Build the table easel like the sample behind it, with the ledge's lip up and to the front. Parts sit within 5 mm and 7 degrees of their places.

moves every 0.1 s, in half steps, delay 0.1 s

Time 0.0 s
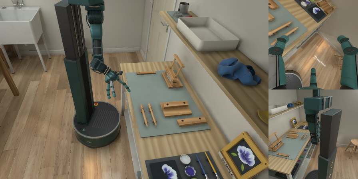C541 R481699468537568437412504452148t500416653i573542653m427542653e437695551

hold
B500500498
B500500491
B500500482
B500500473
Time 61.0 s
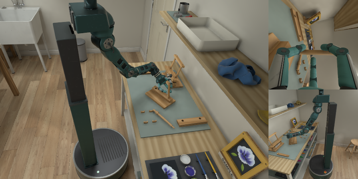C541 R576719510540509409442426467054t500464653i531518652m471517653e495684515

R441502508517506504500t500499500i501500500
R423504482525508505500
R416506461531510504500
R419508453535512505500
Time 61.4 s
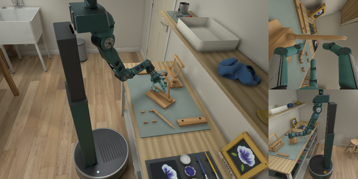C541 R562720510535523409442429459062t500461653i534520652m466520653e486689510

R427508451535512505500
R439508454535512503500
R449508454533514504500
R457508453533512506500
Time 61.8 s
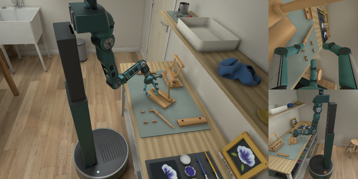C541 R547723499527549417440440446062t500461653i534520652m466520653e473695496

R467508452535512505500
R477508453535512505500
R486510454533512506500
R494510454533512506500
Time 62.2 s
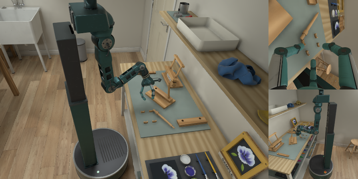C541 R540725489517570431438453437062t500461653i534520652m466520653e465697488

R504510455535512503500
R512510454535510503500
R520512455535510505500
R532512453535510505500
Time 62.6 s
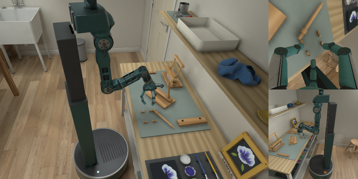C541 R540728480509587451433469432062t500461653i534520652m466520653e463697485

R540512454533510506500
R550512455535512505500
R559510456535512505500
R568510454535510505500
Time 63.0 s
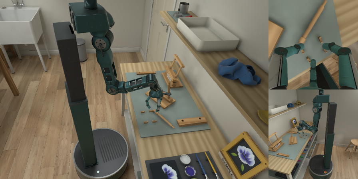C541 R550731471502597475428484432062t500461653i534520652m466520653e473696483

R575514455533510504500
R566528463529510502500
R551540473520508501500
R528540486512504500500
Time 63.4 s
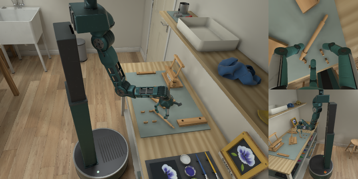C541 R565736462498600499424497435062t500461653i534520652m466520653e490691474

R510532497
R500518502
hold
hold
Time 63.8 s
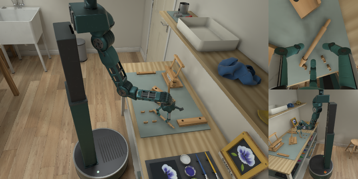C541 R567742461498600502423500436062t500461653i534520652m466520653e493690472

hold
hold
R500512502t500505500i496498500m505497499
R500522502500498500500
R498528500t500505500i496498500
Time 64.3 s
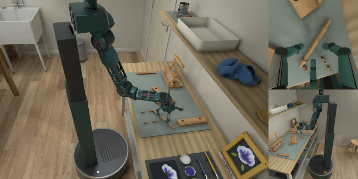C541 R567743462498600502423500436060t500462653i534519652m467519653e493690472

R500528500t500502499i497498499m503498499
R500522500t500507498i492495498m508495498
R500514500t500501500i499499500m501499500
R500508500t500504499i496498499m504498499
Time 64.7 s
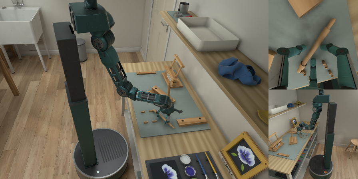C541 R567749462498600502424500435044t500469651i527515651m474515651e493690472

Rt500497501i503502501m496502501
Rt500497501m497502501
hold
Rt500509501i492495501m508495501
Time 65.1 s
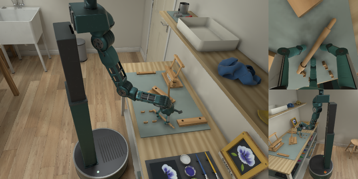C541 R567750462498600502424500435047t500468652i528516652m473516652e493690472

Rt500510503
Rt500511502i491495500
Rt500514499i490494499
Rt500516497i496498499
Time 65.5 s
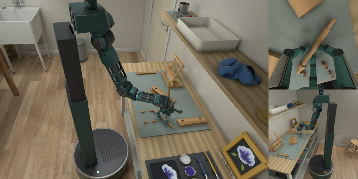C541 R567749462498600502424500435030t500476655i520512653m480512653e493690472

Rt500517496i499500500
Rt500519494m501499499
Rt500522491i500500499m503499499
Rt500524487m504498499
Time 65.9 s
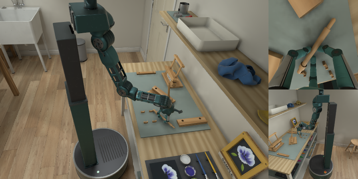C541 R567749462499600502424500435024t500484655i519511653m480512653e493690472

Rt500524486i498499498m505497498
Rt500522486m506496497
Rt500522486i496498498m508496497
hold
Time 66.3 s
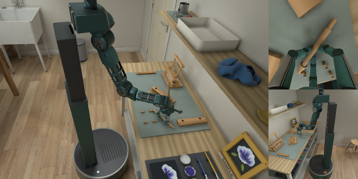C541 R567749462498600502424500435024t500485654i520512652m480511653e493690472

R498500500
R498494500
R500484500
R500472500
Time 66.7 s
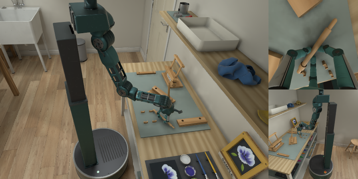C541 R567749462498600502424500435024t500485653i520512652m480511653e493690472

R500464502
R500462500
R500466500
R500480500
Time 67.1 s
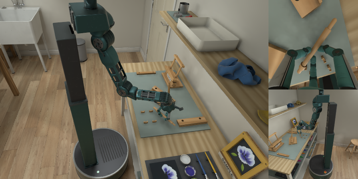C541 R567741462498600502424500435024t500485653i520511652m480511653e493690472

hold
hold
R493494509501496492500
R486490516500492486500
